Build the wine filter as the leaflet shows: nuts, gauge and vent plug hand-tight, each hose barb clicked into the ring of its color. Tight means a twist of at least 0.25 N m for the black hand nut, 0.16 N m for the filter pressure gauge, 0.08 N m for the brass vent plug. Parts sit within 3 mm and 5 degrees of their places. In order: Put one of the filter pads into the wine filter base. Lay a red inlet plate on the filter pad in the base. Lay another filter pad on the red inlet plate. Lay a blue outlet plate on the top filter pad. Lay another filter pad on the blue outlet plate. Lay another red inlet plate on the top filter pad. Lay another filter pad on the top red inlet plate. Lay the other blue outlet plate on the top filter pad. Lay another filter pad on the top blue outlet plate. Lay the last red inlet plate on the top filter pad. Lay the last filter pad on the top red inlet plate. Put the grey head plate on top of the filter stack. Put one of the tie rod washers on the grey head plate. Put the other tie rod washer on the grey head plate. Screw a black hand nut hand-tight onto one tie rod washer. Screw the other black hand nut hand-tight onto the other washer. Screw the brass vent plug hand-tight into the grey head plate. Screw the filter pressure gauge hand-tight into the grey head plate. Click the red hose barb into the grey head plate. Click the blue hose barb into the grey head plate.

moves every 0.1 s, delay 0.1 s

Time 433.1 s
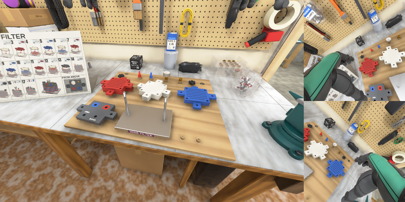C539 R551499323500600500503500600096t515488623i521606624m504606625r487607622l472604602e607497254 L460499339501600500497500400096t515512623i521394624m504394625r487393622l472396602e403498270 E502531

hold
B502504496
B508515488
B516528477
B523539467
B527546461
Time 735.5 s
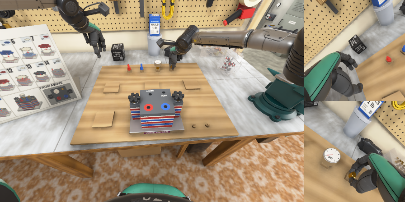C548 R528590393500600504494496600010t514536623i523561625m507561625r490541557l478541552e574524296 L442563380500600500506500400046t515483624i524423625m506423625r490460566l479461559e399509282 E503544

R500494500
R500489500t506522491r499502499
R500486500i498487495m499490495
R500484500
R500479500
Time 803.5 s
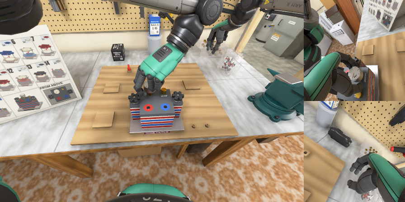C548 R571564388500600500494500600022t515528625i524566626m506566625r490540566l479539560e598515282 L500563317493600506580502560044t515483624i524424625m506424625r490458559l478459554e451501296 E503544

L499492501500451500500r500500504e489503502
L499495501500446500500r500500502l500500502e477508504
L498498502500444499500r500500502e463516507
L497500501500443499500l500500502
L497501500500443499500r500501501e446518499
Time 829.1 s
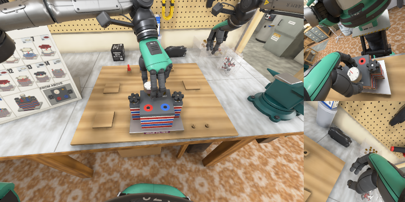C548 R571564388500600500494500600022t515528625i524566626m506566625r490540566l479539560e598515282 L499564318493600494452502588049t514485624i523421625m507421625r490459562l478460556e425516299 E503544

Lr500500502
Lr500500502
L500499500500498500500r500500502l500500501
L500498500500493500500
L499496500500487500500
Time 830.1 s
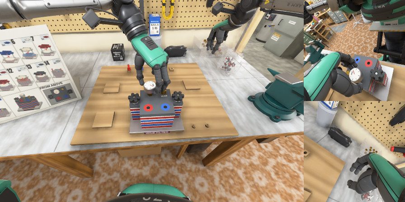C548 R571564388500600500494500600022t515528625i524566626m506566625r490540566l479539560e598515282 L499561318497600491417502556047t515484624i524422625m506422625r490460566l479461559e414514294 E503544

L499495499500457499500e469487474
L499497499500460499500e475486475
L500498500500466500500
L500499499500472500500
L500500500501478500500
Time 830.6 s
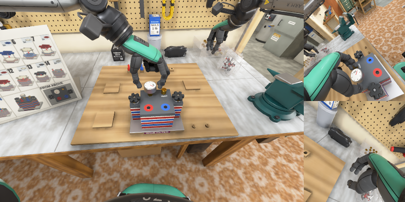C548 R571564388500600500494500600022t515528625i524566626m506566625r490540566l479539560e598515282 L499559318503599490401502488047t515484624i524422625m506422625r490460566l479461559e401506282 E503544

L500500500501484500500
L500496499500491500500e500489492
L500489500500496500500
L498483506500496500500t500495500i500505500m500504500
L493481515500492500500
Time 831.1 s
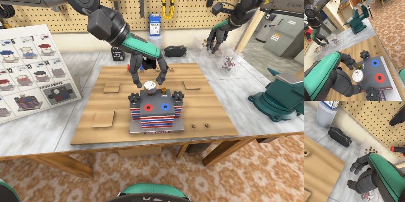C548 R571564388500600500494500600022t515528625i524566626m506566625r490540566l479539560e598515282 L499556318506600492405503467047t515484624i524422625m506422625r490460566l479461559e399501277 E503544

L488489526501487501500i500505500m500504500
L484503536502481501500t500496500i500504500m500504500e503492497
L482513542502477501500i500502500m500501500
L481516544502476501500t501488498i499506499m500505499r500500498l500499498e504500504
L481518544502476501500t500499500i500501500m500501500r500500501l500499500e503510510
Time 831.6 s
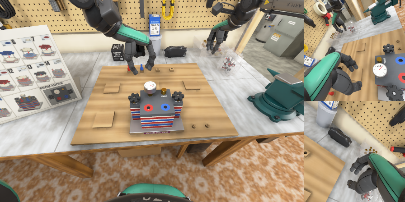C548 R571564388500600500494500600022t515528625i524566626m506566625r490540566l479539560e598515282 L492556336506600496420502440034t515477624i524429625m506428625r490460565l479461559e400498275 E503544

L481518544502476501500t500490498i500506499m500505499r500500499l500500499e503514513
L481517544502477501500t499505501i501498501m500499501r500500501l500500501e507512515
L482517544502477502500m500499501e510509515
L482517544502476502500e513510517
L482517544502476502500i500499500e516510518
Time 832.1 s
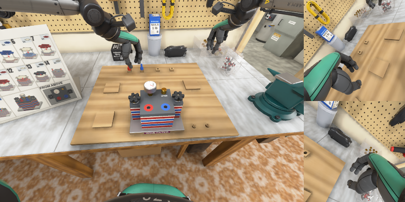C548 R571563388500600500494500600022t515528625i524566626m506566625r490540566l479539560e598515282 L482565359505600500453502412031t515475624i524430626m506430625r490460566l478461559e403503282 E503544

L481517545501476502500
L481518545501476502500
L483516542502477502500e523514520
L485515537502480502500
L488514528501485502500
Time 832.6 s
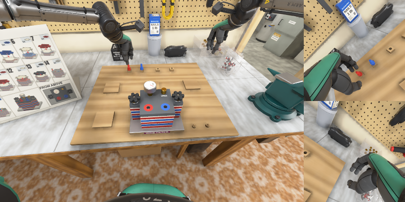C548 R571564388500600500494500600022t515528625i524566626m506566625r490540566l479539560e598515282 L472574383502600503494503400032t515477624i524430626m506430625r490460566l478461559e413509292 E503544

L493514516501491502500
L497511507501496501500
L499505502
hold
hold
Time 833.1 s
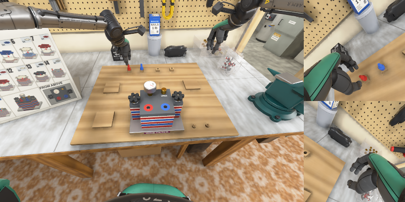C548 R571563388500600500494500600022t515528625i524566626m506566625r490540566l479539560e598515282 L469579389500600503506503400032t515477624i524430626m506430625r490460566l478461559e419513296 E503544

hold
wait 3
L502505499500499500500
L502510499
L501514499
L500514499
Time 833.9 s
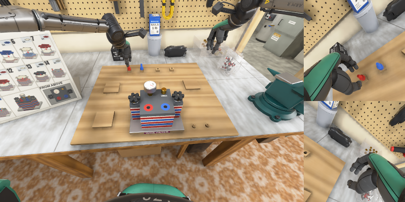C548 R571563388500600500494500600022t515528625i524566626m506566625r490540566l479539560e598515282 L470582389500600503507503400032t515477624i524430626m506430625r490460566l478461559e420514297 E503544

L500514499
L500513499
L500513500
L500512500e498510503
L500507500e498509501
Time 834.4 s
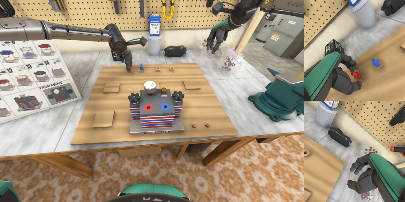C548 R571563388500600500494500600022t515528625i524566626m506566625r490540566l479539560e598515282 L470590389500600503506503400032t515477624i524430626m506430625r490460566l478461559e420517298 E503544

hold
hold
hold
L500499499t500496500i500504500m500503500
L500498499t500491500i500509500m500509500
Lt501497500i500502500m500501500
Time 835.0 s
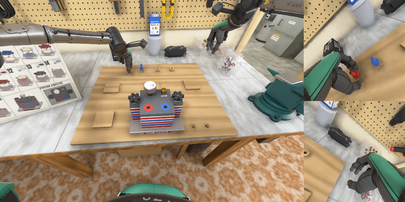C548 R571564388500600500494500600022t515528625i524566626m506566625r490540566l479539560e598515282 L470591389500600503507503400028t515475625i524432626m506431625r490460566l478461559e419520298 E503544

Lt501488497i499506498m500505498r500500499l501500499
Lt500497500i500505500m500504500r500500501l501500500
Lt500498500i500504500m500504500r500500501
Lt500503501m500499501
Lt501492497i499503498m500503498r500500498l500500499
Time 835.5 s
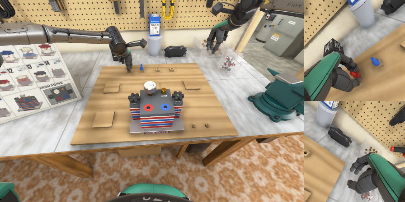C548 R571564388500600500494500600022t515528625i524566626m506566625r490540566l479539560e598515282 L470591389500600503507503400014t515468624i524440625m506438625r490460566l479461559e419519298 E503544

Lt502481493i498508497m499508496r500500497l500500497
hold
Lt501485495m500508497r500500497l500500498
Li499509497m500509497r500500497l500500498
Lt501485495l501499498
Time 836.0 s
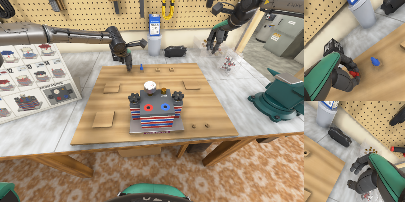C548 R571564388500600500494500600022t515528625i524566626m506566625r490540566l479539560e598515282 L470591389500600503507503400010t516464623i523440625m506438624r490460562l479460556e419519298 E503544

L499499500t501483494i499509497m500510496r500500497l501499498
L500495500l500499498
L500490500r500500497l500500498
L500488499l500500498
L500487499
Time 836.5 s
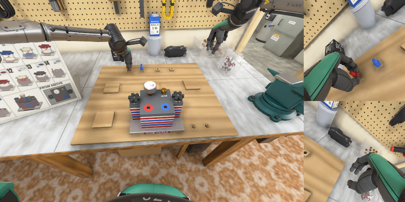C548 R571564388500600500494500600022t515528625i524566626m506566625r490540566l479539560e598515282 L470588389500600503507503400009t516464623i524441625m507439625r491460558l479459553e419519298 E503544

L500481500r499499499l500499499
L500475500
L500475500
L500481499r500499499
L499489500
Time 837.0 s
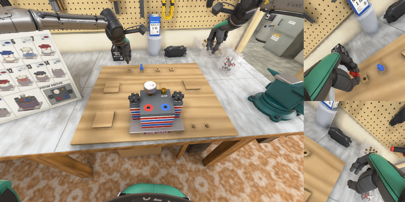C548 R571564388500600500494500600022t515528625i524566626m506566625r490540566l479539560e598515282 L470577389500600503507503400009t516464623i524441625m507439625r490459557l478459551e418515296 E503544

hold
hold
Lr500498499
L500498499
L501492497e500494498
L502486494500501500500e498491496
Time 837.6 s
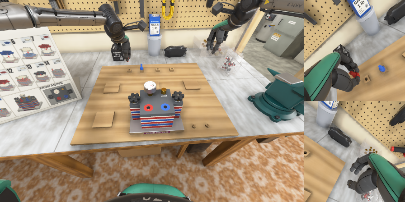C548 R571564388500600500494500600022t515528625i524566626m506566625r490540566l479539560e598515282 L470575388500600503507503400009t516464623i524441625m507439625r490457556l478459551e418514296 E503544

L506483483500506500500e490488491
L509483470500511500500
L513484459500515500500
L515486453499517500500t501480492i498510496m499511495
L516486451499517499500t501477491i498511496m499512495
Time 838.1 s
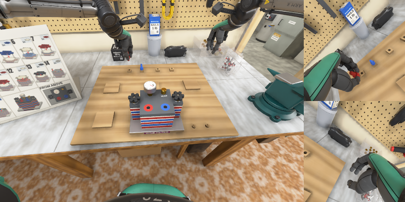C548 R571564388500600500494500600022t515528625i524566626m506566625r490540566l479539560e598515282 L475567374500600504489504401009t516464623i524441625m507439625r490457556l478459551e410509290 E503544

L517486451499517499500t501477490m499513494e479493481
L517486451499518500500t501477490i498512496
L517487451499518500500
L517486451499517500500
L516486451499517500500e487498486
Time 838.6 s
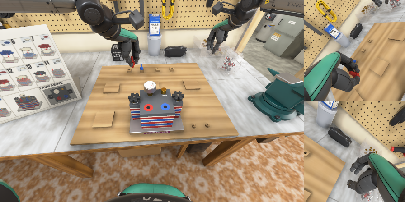C548 R571564388500600500494500600022t515528625i524566626m506566625r490540566l479539560e598515282 L483559348502600504458504409008t515464623i524443625m506439625r490457556l478459551e399507281 E503544

L516486451499518500500t502478491i498510496e488497486
L517487451498518499500e491497488
L517487451498518499500t501480492i498509496
L517487451499518500500
L517493451499520500500t501481493i498507497m500512495
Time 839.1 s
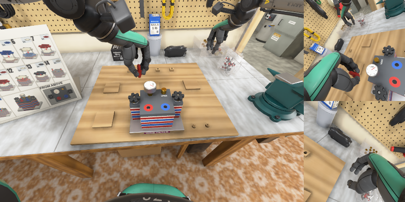C548 R571564388500600500494500600022t515528625i524566626m506566625r490540566l479539560e598515282 L492552322503600502432504427008t515464623i524443624m506439625r490457556l478459551e393505274 E503544

L516502453499521500500
L512517464499514500500e498503500
L508528478e499502502
L504528489
L502521496
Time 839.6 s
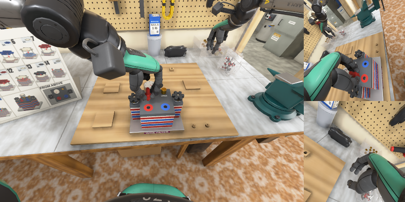C548 R571564388500600500494500600022t515528625i524566626m506566625r490540566l479539560e598515282 L498559304503600501417503445008t515464623i524443624m507439625r490457556l478459551e392507273 E503544

L500511499t502482493
hold
L500500500m499511495
Lm499512495
L500500500t502481493
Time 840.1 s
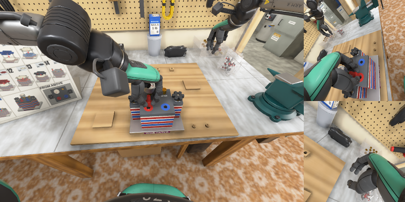C548 R571564388500600500494500600022t515528625i524566626m506566625r490540566l479539560e598515282 L498563303503600501417503445008t515464623i524443624m506439625r490457556l478459551e392508275 E503544

L499502499500500499500m500512494
L499505499
L499506499
L500506499
L500503500501500500500
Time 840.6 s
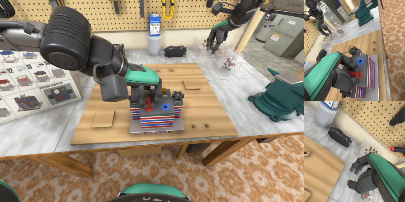C548 R571564388500600500494500600022t515528625i524566626m506566625r490540566l479539560e598515282 L498565303504600501417504445008t516464624i524443624m507439625r490457556l478459551e392509274 E503544

L500501500
hold
hold
R499492500 L500501500t501486495i498506498m499509496
R496486500t500498500i499502500m500502501 L500503500t500495499i499502500m500503499
R482490500500498500500t500495500i499505500m500505501 Lt500501500i500499500m500499500
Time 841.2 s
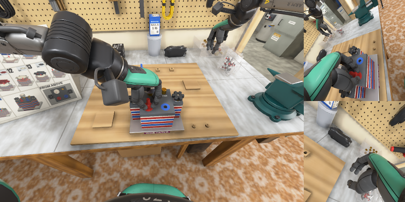C548 R571563388500600500494500600022t515528625i524566626m506566625r490540566l479539560e598515282 L498566303504600501417504445009t516464624i524443624m506439625r490457556l478459551e392510275 E503544

R467499500500497500500m500504500 Lt500501500i500499500
R456507501500496500500 Lt500501500i500498500m500498500
R451510502501496500500 Lt500502500i500498500m500498500
R448511502501496500500e478498512 Lt500506500i500494500m500494500r500501501l500501501
R448510501501495500500e476498512 L500499500t500510500i500491500m500493500r500501502l500501504
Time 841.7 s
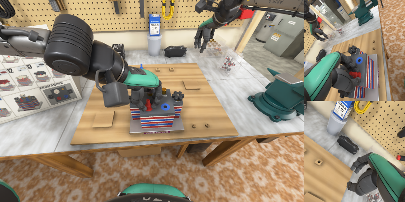C548 R554563388500600500488500599032t515523625i523571626m506570625r490540566l479539560e591514286 L498567303504600501417504445014t515467624i524440625m506436625r490457556l478459551e392510275 E503544

R449510501501495500500 L500497500m500496500r500502506l500501503
R449511501501496500500 L500495499t500496500i500502500m500503500r500502509l501502507
R449510502501496500500 L500493500t500494500i500503500
R449510502500495501500 L500494500i500504500m500504500
R448511501501495501500 L500496500t500496500i500503500m500504500
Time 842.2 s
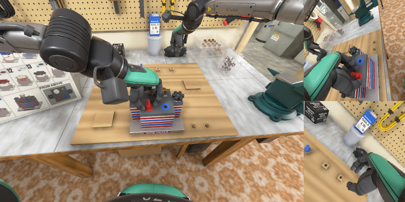C548 R526568389500600502480498598032t515523625i523571626m506570625r490540566l479539560e577514293 L498565303504600502417504445022t515471624i524435625m506434625r490460565l479461559e392509274 E503544

R448511501501496500500 Li500503500m500504500
R449511502501496500500 Lt499497500i500504500m500504500
R450510502501495500500 Lt499497500i500504500m500505500
R453509501501496500500 Lt500496500i500504500m500504500
R459508501501497500500 Lt500496500i500504500m500505500
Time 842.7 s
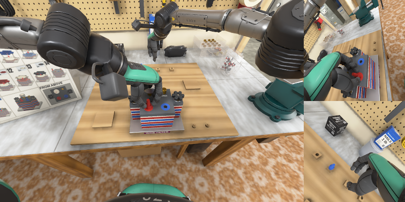C548 R498574390500600502472498596032t515523625i523571626m506570625r490540566l479539560e557521297 L498564303504600501417504445011t515466624i524440625m506440625r490460566l479461560e392509274 E503544

R473510501501498500500e476517499 Lt500496500i500504500m500499500
R487511500e490516500 Lt500501500i500504500m500500499
R496508500501499501500 Li499504500m500500499
Li499504500
Lt500495499i499501500m500502500
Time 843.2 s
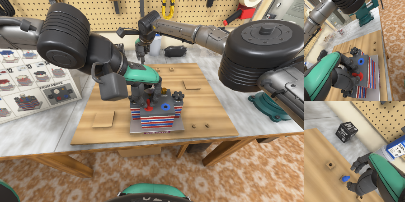C548 R485579390499600503468497595032t515523625i523571626m506570625r490540566l479539560e545528298 L498564303504600502417504445006t515464624i524446625m506441625r490460566l479461560e392509274 E503544

Lt501488497i499502498m500505498r500500498l500499498
Lt501489497r500500497l501500497
Lt501490496i499503498l501500497
Lt501490496m499507497r500500497l501500497
Lt501490497r500500497
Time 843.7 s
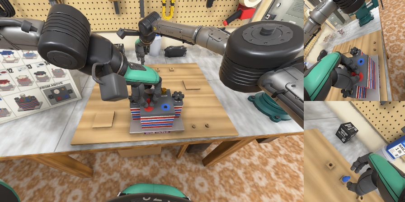C548 R485580390499600503468497595032t515523625i523571626m506570625r490540566l479539560e546528298 L498564303504600501417504445003t515461624i523446625m507440626r490460563l479461557e392509274 E503544

Lt501490497l500500498
R501500500 Li499505499r500500497l500500498
Lt501489496i499505498l500500498
Li499506498m500508496r500499497l500499498
Lt501489496
